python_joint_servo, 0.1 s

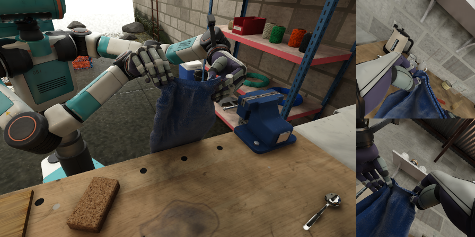R joints 77 5 -62 94 -42 -94 62, 680 1 391, 85 -39 -35, 32 -14 94, 0, tips 17 40 122, 21 55 121, 4 52 124, -12 48 120, -28 50 106. L joints 91 20 -47 47 105 -53 35, 783 39 385, -6 -96 -28, -100 6 4, 0, tips 16 -40 123, 22 -53 121, 3 -48 124, -13 -47 119, -28 -50 106. Torso joints 274. Camera 914 -318 566, -44 69 -58, 84 55 2
right.servo_j([1.344, 0.095, -1.089, 1.642, -0.739, -1.645, 1.080])
right.gripper.move(0.000)
right.move_thumb(0.017, 0.040, 0.122)
right.move_index(0.021, 0.055, 0.121)
right.move_middle(0.004, 0.052, 0.124)
right.move_ring(-0.012, 0.048, 0.120)
right.move_little(-0.028, 0.050, 0.106)
left.servo_j([1.582, 0.352, -0.816, 0.814, 1.828, -0.923, 0.609])
left.gripper.move(0.000)
left.move_thumb(0.016, -0.040, 0.123)
left.move_index(0.022, -0.053, 0.121)
left.move_middle(0.003, -0.048, 0.124)
left.move_ring(-0.013, -0.047, 0.119)
left.move_little(-0.028, -0.050, 0.106)
torso.move(0.274)

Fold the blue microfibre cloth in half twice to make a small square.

right.servo_j([1.344, 0.095, -1.087, 1.634, -0.739, -1.635, 1.086])
right.move_thumb(0.022, 0.078, 0.098)
right.move_index(0.019, 0.031, 0.110)
right.move_middle(0.005, 0.039, 0.117)
left.servo_j([1.592, 0.337, -0.823, 0.788, 1.815, -0.912, 0.620])
left.move_thumb(0.021, -0.079, 0.098)
left.move_index(0.018, -0.030, 0.109)
left.move_middle(0.006, -0.035, 0.116)
left.move_ring(-0.013, -0.048, 0.119)
left.move_little(-0.028, -0.049, 0.107)
